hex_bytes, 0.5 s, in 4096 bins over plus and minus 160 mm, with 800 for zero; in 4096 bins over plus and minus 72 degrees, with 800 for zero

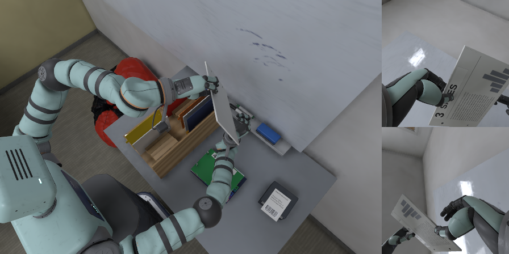R 89 654 346, -43 -90 6, 89 -42 16, 22, tips 13 22 104, 18 57 105, 3 56 105. L 18 500 357, 56 75 35, -77 63 -12, 0, tips 13 -34 104, 17 -45 105, 4 -46 105. Base. Camera 1872, -7 89 45, 100 8 0

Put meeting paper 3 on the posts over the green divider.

7FB81C9F080F7FD7F7D297FF83A8008007CC8008037CC8028028027F9800800800FFF800800800800800800800800800800800800
